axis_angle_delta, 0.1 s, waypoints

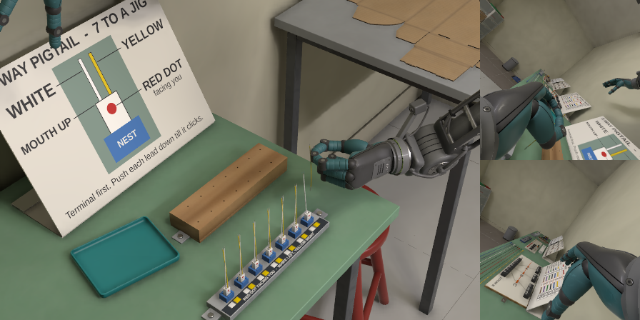R 517 -79 404, 40 8 -91, 90 16 41, 96, tips 15 -12 123, 21 106 124, 4 106 125, -13 107 122. L 143 122 139, 54 -84 -1, -83 -54 -12, 0, tips 18 -39 106, 20 -50 107, 6 -45 62, -10 -43 56. Base. Camera 830 818 941, -47 -61 -64, -79 62 -1

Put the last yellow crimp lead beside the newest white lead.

right position: 0.1 0.0 0.0; rotation: -0.50 0.81 0.32 0.1; thumb: 0.0 0.0 0.0
left position: 1.9 2.1 -0.2; rotation: 0.04 -0.02 -1.00 2.8; thumb: 0.0 -0.3 -0.1; index: 0.0 0.4 -0.2; middle: 0.0 0.0 0.0; ring: 0.0 0.1 0.1
base: 0.0 0.0 0.0
